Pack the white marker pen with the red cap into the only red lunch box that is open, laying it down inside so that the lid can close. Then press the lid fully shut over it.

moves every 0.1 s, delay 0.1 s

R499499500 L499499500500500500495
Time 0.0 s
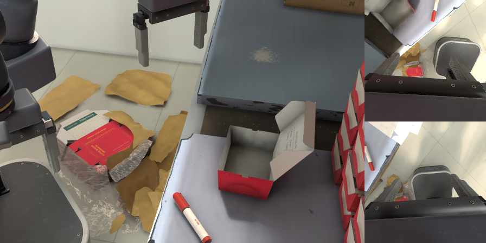C539 R444612351500600500417500444110e386503366 L498601422500600500417500444110e455489461

L500504497
L501512492500501500484
L504524484500502500500
L507535477500502499477
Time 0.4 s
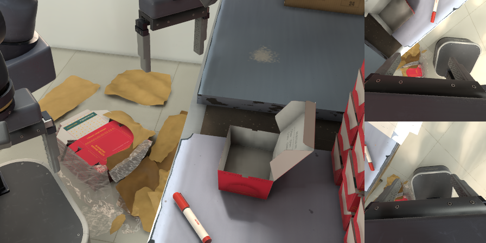C539 R444612351500600500417500444110e386503366 L499607419500600500416500445094e460491457

L508542472500502499500
L508546470500503500488
L508546469499503500500
L509546470499503499488
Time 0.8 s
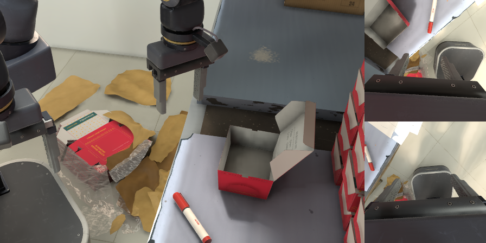C539 R444612351500600500417500444110e386503366 L503625407499600500414500448070e476502442

L509546469500503499500
L509547468500503499492
L508546471499503499500
L507546476499502500500
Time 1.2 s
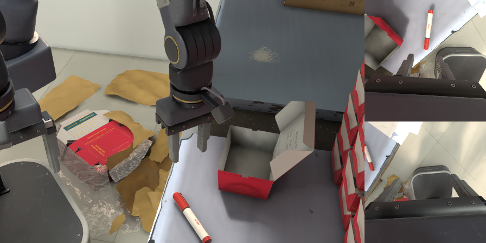C539 R444612351500600500417500444110e386503366 L507645394500600500412500452050e486518427

L505539483
L503529490500501499500
L501516496
hold
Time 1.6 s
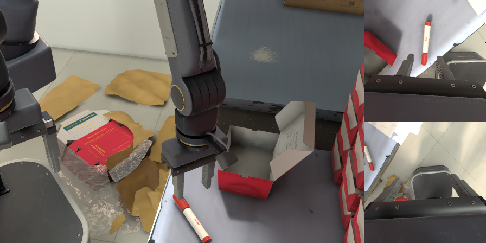C539 R444612351500600500417500444110e386503366 L508658389500600500411500454050e490529419

L499500500
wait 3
L499498500
hold
L498498500
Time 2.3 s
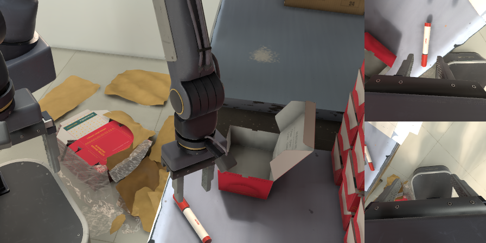C539 R444612351500600500417500444110e386503366 L508658389501600500411500454050e490529419

hold
hold
L499500501
L499506500
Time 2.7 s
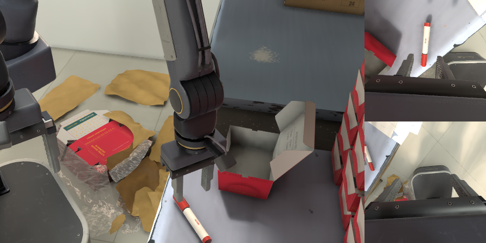C539 R444612351500600500417500444110e386503366 L508658389501600500411500454050e490529419

L499514500
L500525500
L500533500
L500532499500499500500
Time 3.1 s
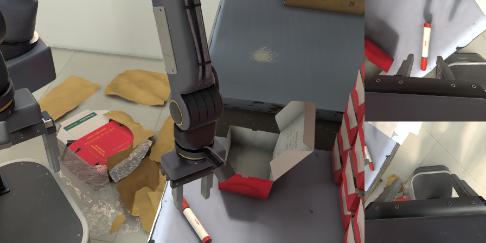C539 R444612351500600500417500444110e386503366 L508668389500600500411500454050e492537416

L499527500500499500490
L499519500
L499514500500500500460
L499507500500500500460
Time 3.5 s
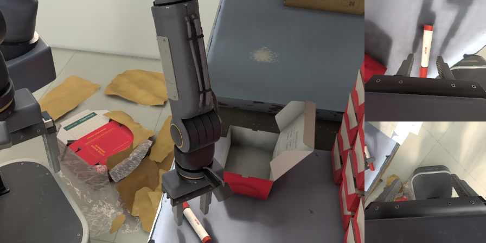C539 R444612351500600500417500444110e386503366 L508677389500600500412500453045e494545413

L499503500500500500460
L499500500500500500469
hold
hold
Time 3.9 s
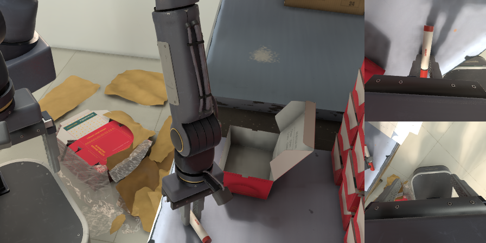C539 R444612351500600500417500444110e386503366 L508678389500600500412500453016e494546413

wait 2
L501491502
L503481504
L506467508500501500500
L509459513500503500500
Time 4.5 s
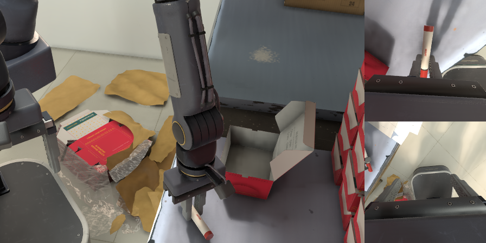C539 R444612351500600500417500444110e386503366 L510671390500600500412500453016e494540416

L516459520500508500500
L522464527500514500500
L528475534500519500500
L533484539500524500500
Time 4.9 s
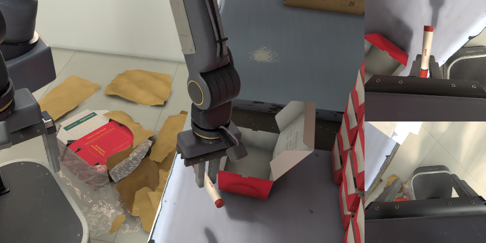C539 R444612351500600500417500444110e386503366 L519657401500600500405500470016e495530432

L533493541500526500500
L533497541500527499500
L532499539500526499500
L529499535500523500500
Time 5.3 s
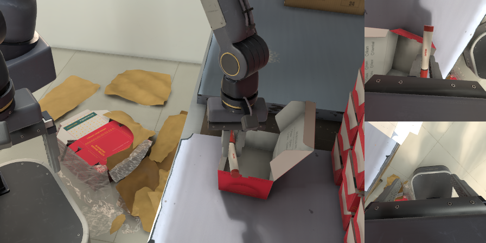C539 R444612351500600500417500444110e386503366 L533655417500600500400500507016e499533449

L523499528500518500500
L515499519500513499500
L507499509500507499500
hold
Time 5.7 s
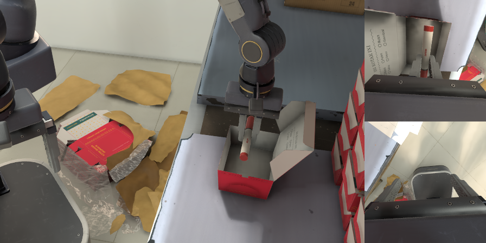C539 R444612351500600500417500444110e385503366 L540655426500600500404500526016e500536456

hold
hold
L499507500
L499517500
L499530500
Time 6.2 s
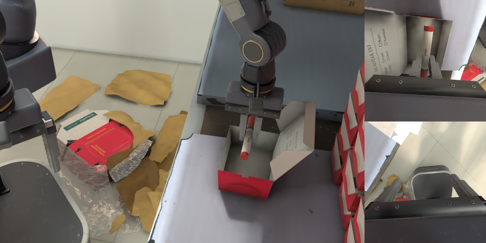C539 R444612351500600500417500444110e386503366 L540657426500600500404500526016e501539455

L500538500e510534497
L499537501
L499531501
L499521500
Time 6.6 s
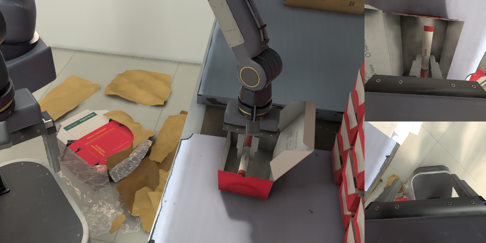C539 R444612351500600500417500444110e385503366 L540672426500600500404500526016e504551454

L499515500500500500520
L500507500
hold
hold
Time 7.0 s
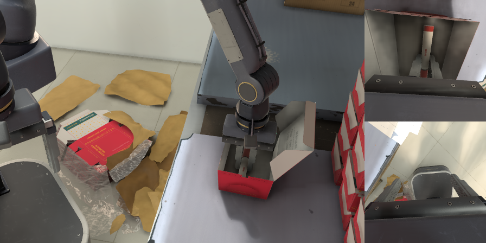C539 R444612351500600500417500444110e385503366 L540678426500600500403500526029e505555454

hold
hold
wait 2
L499490500
L499479500
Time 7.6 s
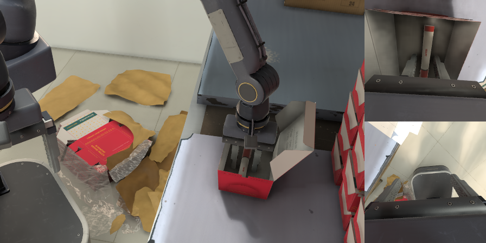C539 R444612351500600500417500444110e385503366 L540677426500600500404500526036e505554454

L500465499500500499500
L501456499499500498492
L507449498497500492500
L513447497496500485478
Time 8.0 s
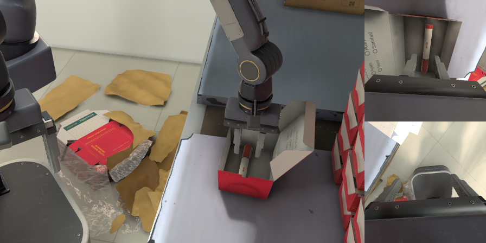C539 R444612351500600500417500444110e386503366 L542660425505600498404505526035e501539456

L520448495495500477500
L526448493493500472479
L528456492492501473500
L530462491493501477500
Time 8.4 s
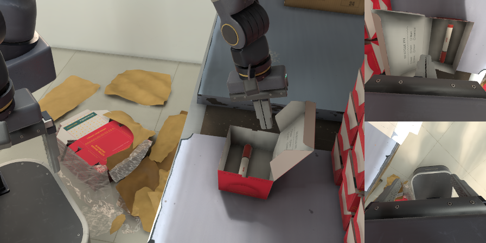C539 R444612351500600500417500444110e386503366 L552640423539591489412541524000e492520448

L534471489495500483500
L543480488497500488500
L547493488
L543506490500500498500
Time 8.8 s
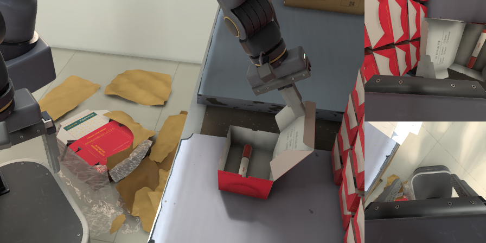C539 R444612351500600500417500444110e386503366 L568632418555582484421557522000e492521442

L533512493500499499500
L520515495
L510511497
L503506500
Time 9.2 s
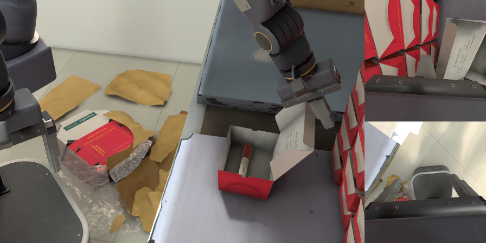C539 R444612351500600500417500444110e385503366 L579638415555582485421557522000e498531446

hold
hold
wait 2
L495504501
L490509503
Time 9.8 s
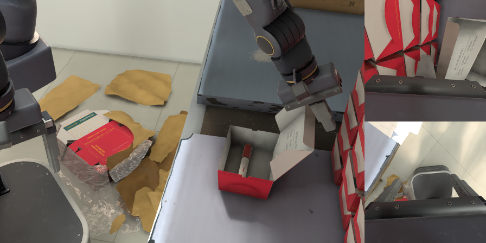C539 R444612351500600500417500444110e385503366 L579638415555582485421557522000e498532445

L482504504500500502500
L477494506501500505500
L471488508502500508500
L466488509503500510500
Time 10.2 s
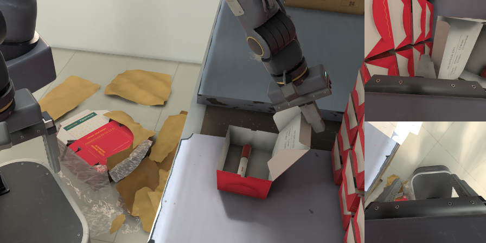C539 R444612351500600500417500444110e385503366 L571639417552585486418553522000e496527447

L461490510503500512500
L458495511504501513500
L459504511504501514500
L460513510504500515500
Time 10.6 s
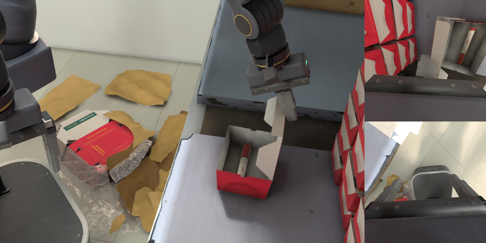C539 R444612351500600500417500444110e386503366 L556636422536593490411538525000e493521456

L465522509504500515500
L470529508504500516500
L477535507504500517500
L483536505504500516500
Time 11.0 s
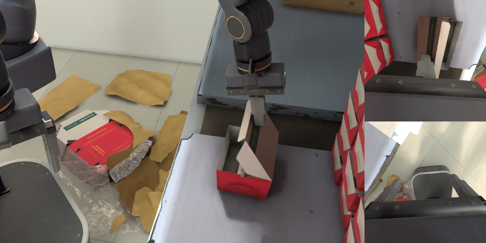C539 R444612351500600500417500444110e386503366 L542646425515599496405516526000e497528458

L489534503503500512500
L494527501502500506500
L497520501501500502500
L498514501
